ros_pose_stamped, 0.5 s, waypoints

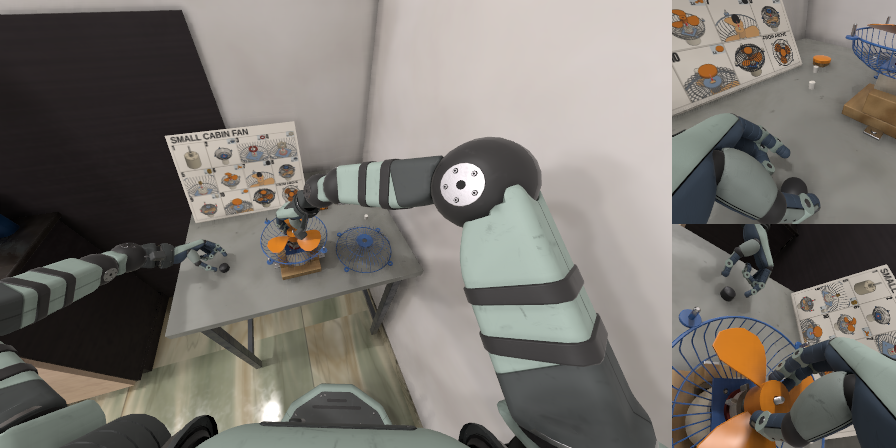R 522 133 143, 0 -1 -100, 46 89 -1, 28, tips 14 17 104, 20 56 105, 5 58 105, -9 36 47. L 486 363 45, -17 -73 -66, -98 16 7, 27, tips 12 -12 105, 13 -67 105, 5 -36 62, -8 -34 55. Base. Camera 133 5 621, 66 1 -75, 2 -100 0
right_pose: {position: {x: 0.5219, y: 0.1330, z: 0.1433}, orientation: {x: 0.235, y: 0.972, z: -0.004, w: 0.001}}
right_gripper: {position: 0.0276}
right_thumb: {thumb_x: 0.0140, thumb_y: 0.0169, thumb_z: 0.1044}
right_index: {index_x: 0.0203, index_y: 0.0559, index_z: 0.1049}
right_middle: {middle_x: 0.0051, middle_y: 0.0582, middle_z: 0.1051}
right_ring: {ring_x: -0.0091, ring_y: 0.0365, ring_z: 0.0467}
left_pose: {position: {x: 0.4860, y: 0.3625, z: 0.0447}, orientation: {x: 0.602, y: -0.685, z: 0.239, w: 0.334}}
left_gripper: {position: 0.0270}
left_thumb: {thumb_x: 0.0121, thumb_y: -0.0120, thumb_z: 0.1046}
left_index: {index_x: 0.0126, index_y: -0.0667, index_z: 0.1052}
left_middle: {middle_x: 0.0047, middle_y: -0.0365, middle_z: 0.0619}
left_ring: {ring_x: -0.0081, ring_y: -0.0341, ring_z: 0.0551}
base: {forward: 0.0000, left: 0.0000, turn_left: 0.000}

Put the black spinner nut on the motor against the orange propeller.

right_pose: {position: {x: 0.5220, y: 0.1340, z: 0.1426}, orientation: {x: 0.235, y: 0.972, z: -0.004, w: 0.002}}
right_gripper: {position: 0.0310}
right_thumb: {thumb_x: 0.0140, thumb_y: 0.0160, thumb_z: 0.1044}
right_index: {index_x: 0.0204, index_y: 0.0586, index_z: 0.1051}
right_middle: {middle_x: 0.0051, middle_y: 0.0608, middle_z: 0.1053}
right_ring: {ring_x: -0.0091, ring_y: 0.0366, ring_z: 0.0467}
left_pose: {position: {x: 0.4857, y: 0.3625, z: 0.0450}, orientation: {x: 0.602, y: -0.685, z: 0.240, w: 0.334}}
left_thumb: {thumb_x: 0.0122, thumb_y: -0.0121, thumb_z: 0.1047}
left_middle: {middle_x: 0.0047, middle_y: -0.0365, middle_z: 0.0620}
left_ring: {ring_x: -0.0081, ring_y: -0.0343, ring_z: 0.0552}
